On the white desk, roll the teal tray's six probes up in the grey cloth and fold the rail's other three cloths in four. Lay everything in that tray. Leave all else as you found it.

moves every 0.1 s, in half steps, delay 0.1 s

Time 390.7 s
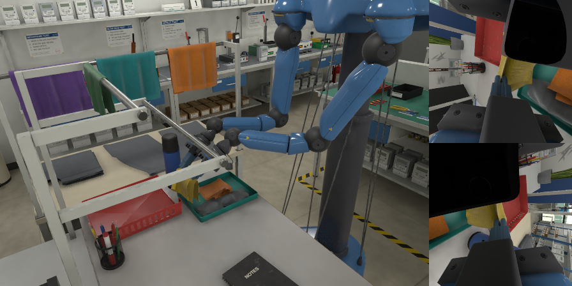C526 R457669537437562453447421468002e568638594 L469668516426561472553579532003e590629513

hold
hold
hold
hold
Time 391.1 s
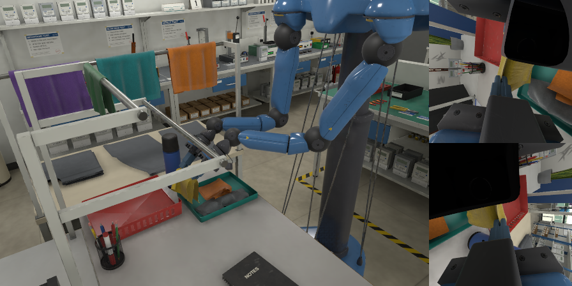C526 R457669537437562453447421468002e568638594 L469668516426561472553579532003e590629513

hold
hold
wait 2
R499504497495500502500 L499502497495500502500
R497510496489500504500 L497504496489500504500
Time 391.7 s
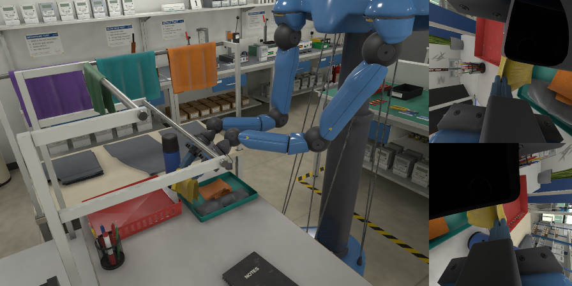C526 R456669537436561453447421468002e568638594 L469668515426561471553579531003e590629513

R499512497487502505500 L499504497487500505500
R500512500487502505500 L500502500487500505500
R500512500489500504500 L500506500489500504500
R500512500492500503500 L500506500489500504500
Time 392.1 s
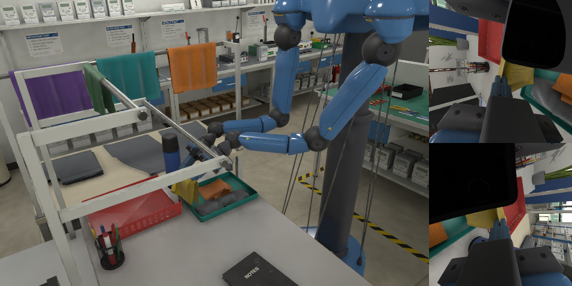C526 R456671537434555448450417476002e570638594 L469670515424556466551583524003e590629514

R504512502492502503500 L504506502492500503500
R508512506490502502500 L507506503493500501500
R514512509493500501500 L513510506493502501500
R517512510494500499500 L518510509493502501500
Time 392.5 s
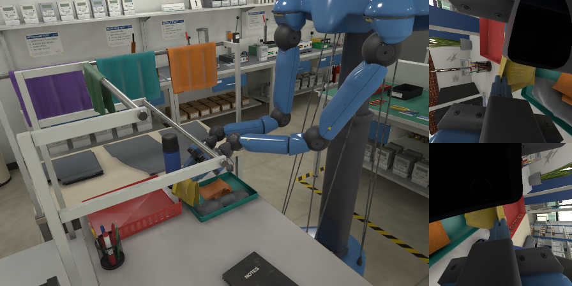C526 R457674537433550445451415482002e572639595 L470671516423553463549585519003e591629515

R517512510496500500500 L520508509494500499500
R517512510497500501500 L517508510
R517510510 L515510510
R515508510 L516508508
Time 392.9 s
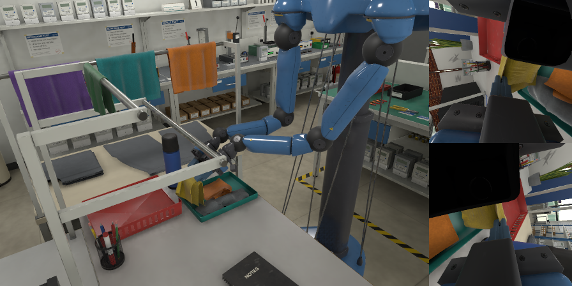C526 R461677540433549444451414484002e575639596 L474673518423551462550585516003e593630515

R514508509501500498500 L516506508501500498500
R515508510 L515508510
R515506510502500496500 L515508510502498496500
R515506511502500496500 L515506510502498496500
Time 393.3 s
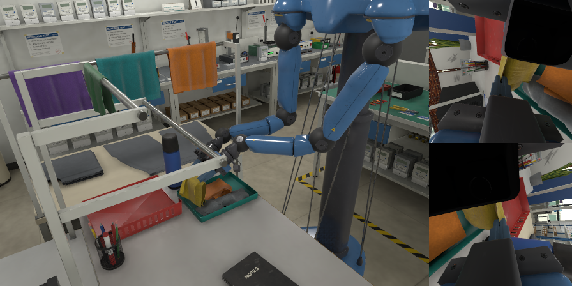C526 R464679542434550444450415484002e579639597 L477675520424553462551585516003e596631516

R515506511502500496500 L515506510502500496500
R515508510502500496500 L515508510502500496500
R515508510504500495500 L515506510503498495500
R515508510504498495500 L515506510503498495500
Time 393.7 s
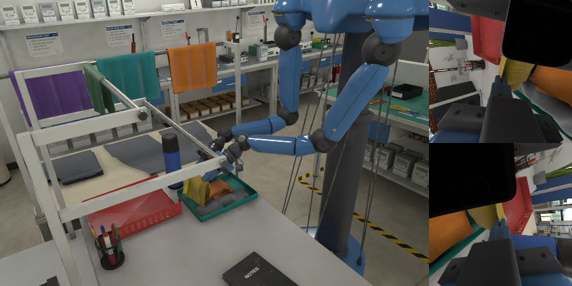C526 R468681544436553444447417482002e581638598 L480677522426556462553583518003e598632516

R515508510503498495500 L515508510503500495500
R515508511503500495500 L515508510503500495500
R515508511503500495500 L515508510503498495500
R515508510503500493500 L515508510503498493500
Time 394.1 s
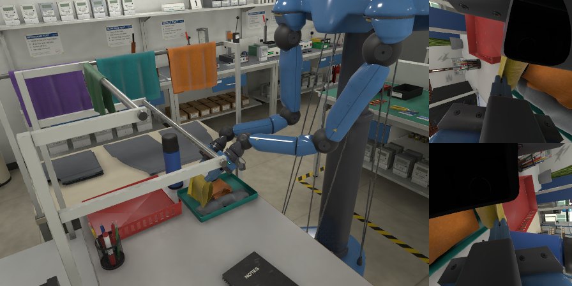C526 R471682546438557445444420480002e584638598 L484678524428559463556580520003e599632516

R515508510504498491500 L517508510504498491500
R517510510504498491500 L517506510504498491500
R516510512504498491500 L515508510502500490500
R515508511504500491500 L515508510502500490500
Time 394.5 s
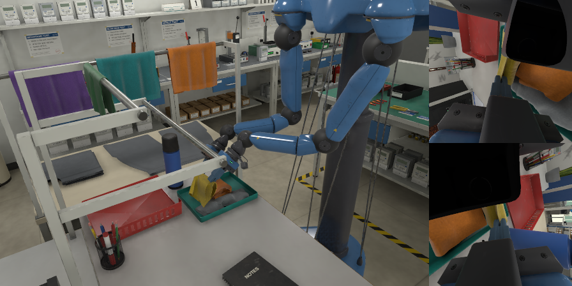C526 R475685548443562446439424477002e585638599 L487680527433565464561576523003e600632516

R508506506503500493500 L510504507503498495500
hold
hold
hold
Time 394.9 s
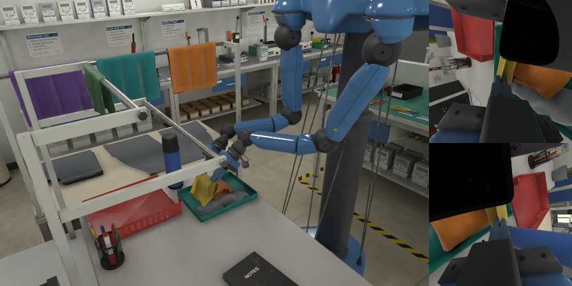C526 R476686549446565447436427475002e585638599 L489681528435568465563573525003e600632517

hold
hold
L499498497
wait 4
R502500501 L503500499501500498500
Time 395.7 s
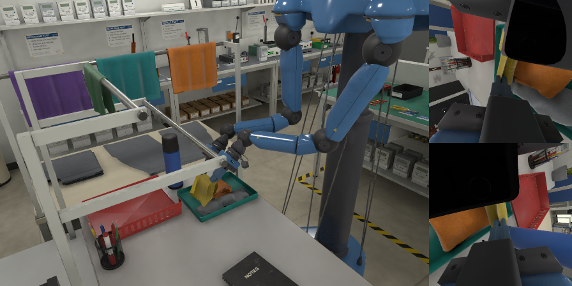C526 R476686549446565447436427475002e585638599 L489681528435568465563573525003e600632517

R508504506502500496500 L509504504501500494500
R515510510502498490500 L516510508502498490500
R516514512503498488500 L519512511503498488500
R516514512505498489500 L517512510503498488500
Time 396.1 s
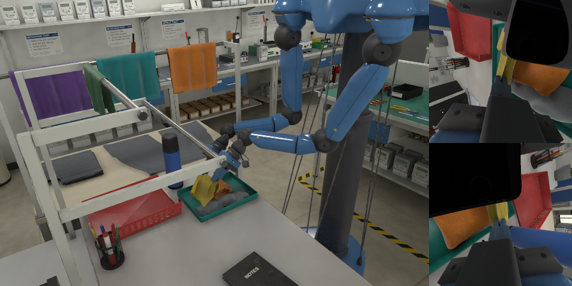C526 R478687550448568447434429474002e586638599 L490682528438571465566571526003e600632517

R517514510505498489500 L515512510503498488500
R517514510505498489500 L515512510503498488500
R515514511503498488500 L517510510505498489500
R515512511503498488500 L518510509502498490500
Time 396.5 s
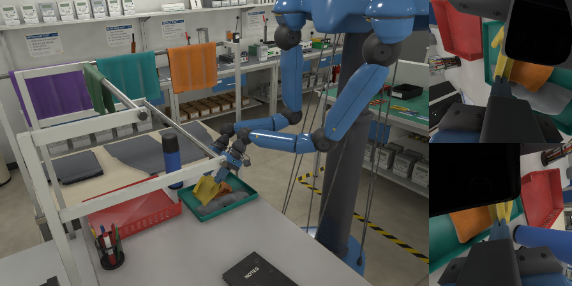C526 R481690552455573449429436471002e586638598 L494685531445576467571564529003e599632518

R515512510504498491500 L516512508502498490500
R515512510504500491500 L515512510502496490500
R514514509502500490500 L515510510502496490500
R513514510502498490500 L514510509502498490500
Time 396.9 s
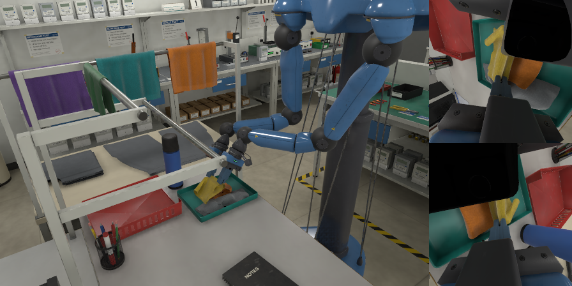C526 R485693555461578450425442468002e586638598 L497688533451581468575558532003e598632518

R513514510504498491500 L512512508502498490500
R514512509504498491500 L514512509502498490500
R512512508502498492500 L514510507502498490500
R512512508502498492500 L513510506502498492500
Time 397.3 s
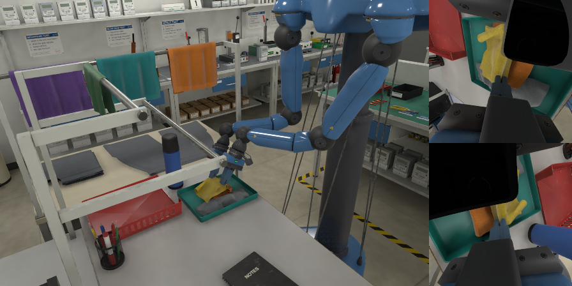C526 R488696556468581451421448466002e585638598 L500690535458585469579552534003e597631519

L507506503
R501502503 L504500502501500498500
hold
L501500498
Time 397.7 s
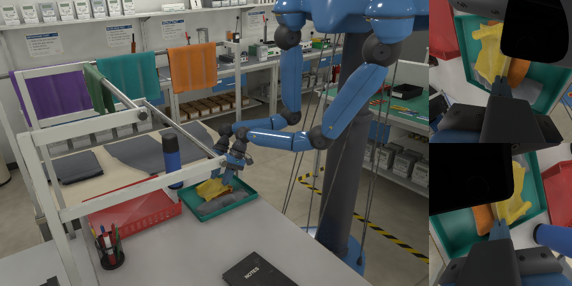C526 R489697558471583452420451465002e585638598 L502691536461587469580548535003e596631520

R502500501502500501510 L501500498500500500510
R502498501502500501507 L501498498500500500507
R500498500500500500513 L501498498500500500512
R502496501 L503496499
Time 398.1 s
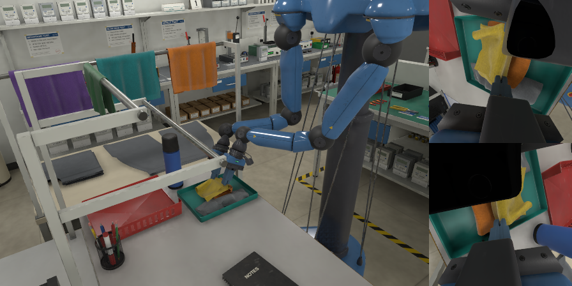C526 R489697558471583452420451465002e585638598 L502691536461587470580548535003e596631519

R502494501500500500514 L502494501500500500509
R502494501 L503494504
R504494502 L503494504500500500510
R507492503502500496500 L506492505501498498500
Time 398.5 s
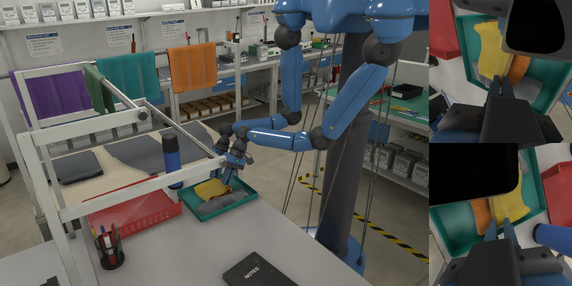C526 R489696558471583452420451465018e585638598 L502690536461587470580548535009e597631519

R510492507504500495500 L511492505503498495500
R513490506505498494500 L513490506505498494500
R514488507505498494503 L513488506505498494500
R513486506505498494500 L513488506505498494500
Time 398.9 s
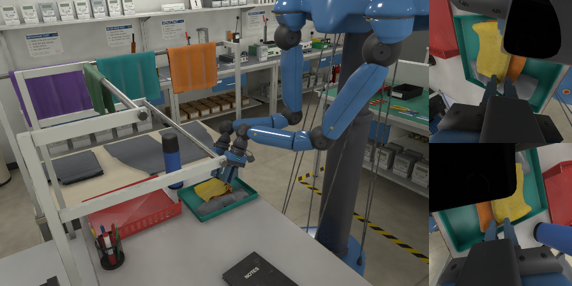C526 R492695559474585454419455463018e586638598 L504689537464589471581545537019e597631519

R512484503504498495500 L510486502506498496500
R506482501505498498500 L506484501505500498500
R503480499504500500500 L504482497504500500503
R501476498505500503500 L502480496505500503500
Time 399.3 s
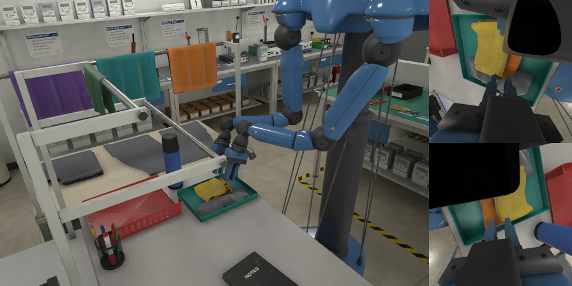C526 R494691560477587457418459460021e586638598 L506686538467591475582541539019e598631519

R501472498505500504504 L502478496505500504505
R502468496506500505500 L502476496506500505500
R501464498509500504500 L501474498509500504500
R501462498509500504500 L501472498509500504500
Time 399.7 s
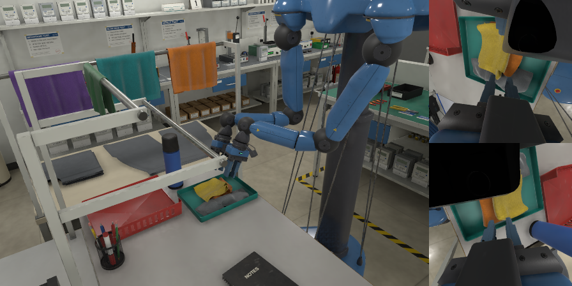C526 R494685559474588461419458459025e587638599 L507681537464591478581542541024e600633517

R500460496508500506504 L502470496506500505505
R500460496506500507500 L502468492503498508500
R498458495500500509503 L501466489498498508500
R495458491498500510500 L501464485496500509500
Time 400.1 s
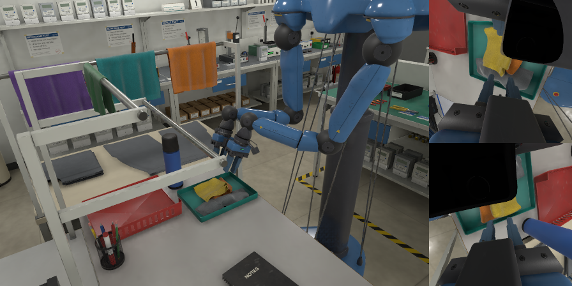C526 R494677559470589466421457456029e587638600 L507674536460590483579543544029e603634515

R494458488498502510500 L498464481496500509505
R491458487499502511500 L497464479496498509500
R486456487499500511505 L493462477496498509503
R485456484499500511500 L492460474496500509500
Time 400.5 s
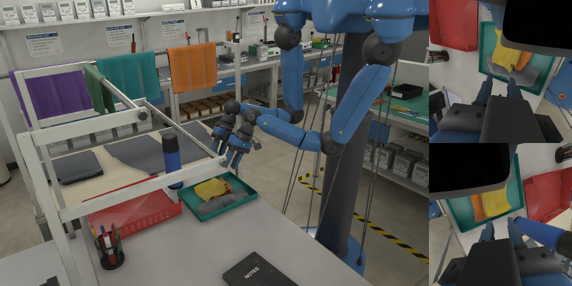C526 R493667556463586465424451458032e588638600 L507666532454587480576550543034e605634514

R484456483498502513503 L490460469496500509503
R480456482497502512500 L490458464496498509500
R479456479498500510503 L490458464496498509500
R477456478499500511500 L488456461496498509500
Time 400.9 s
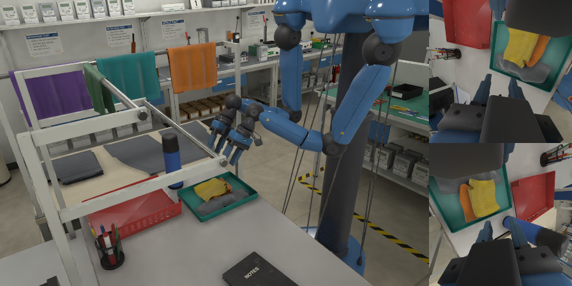C526 R489658553456582464428444459040e585638600 L505657526449583477572556542040e606635513

R475456477499502511500 L485456457494500508505
R474456476498502510500 L484454455496500509500
R474458476498500510500 L486456456496498509500
R483474485499500506500 L491472472
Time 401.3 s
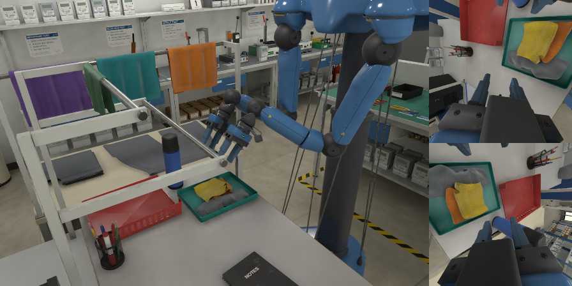C526 R484648548449578464433438460043e579639598 L502648517444578474568562540045e605635511

R494490495501500503503
hold
hold
hold
